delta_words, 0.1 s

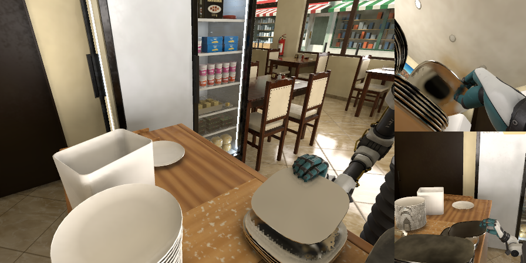R 308 393 522, -84 -5 -55, 13 -99 -10, 0, tips 17 38 124, 23 54 126, 4 53 125, -13 51 122, -27 52 110. Camera 483, 0 42 91, 100 1 0

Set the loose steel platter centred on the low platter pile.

R down 16 tipnear 1 ccw 1 tipright 1 close 1t496530485i496481491m501493497r501495497l501498499
